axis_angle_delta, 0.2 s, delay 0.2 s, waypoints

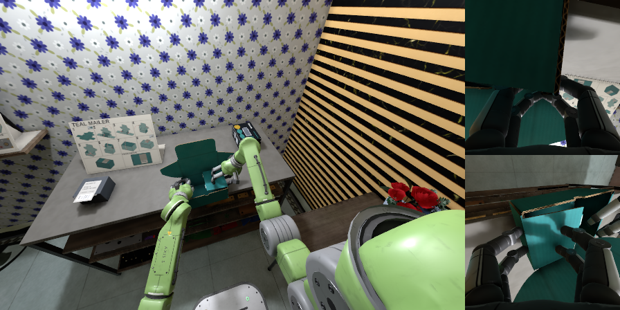R 564 -95 905, 18 46 -87, 0 88 47, 60, tips 19 -39 147, 18 37 146, -18 30 146, -18 -34 146. L 594 85 893, 84 -1 -54, -6 99 -12, 4, tips 18 14 145, 18 -6 143, -18 -4 146, -18 6 146. Base. Camera 106 -25 1521, 69 -20 -70, -28 -96 0

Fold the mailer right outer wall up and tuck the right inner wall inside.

right position: 0.4 0.5 -0.7; rotation: -0.99 -0.14 -0.08 6.1; gripper: 5.6; thumb: 0.0 0.4 0.0; index: 0.0 0.1 0.1; middle: 0.0 0.2 0.0; ring: 0.0 0.2 0.0
left position: -0.2 0.1 -2.0; rotation: 0.06 0.99 -0.12 2.4; gripper: 0.0; thumb: 0.0 -1.3 -0.6; index: 0.0 1.4 -0.7; middle: 0.0 2.4 -1.3; ring: 0.0 -2.3 -1.2
base: 0.0 0.0 0.0
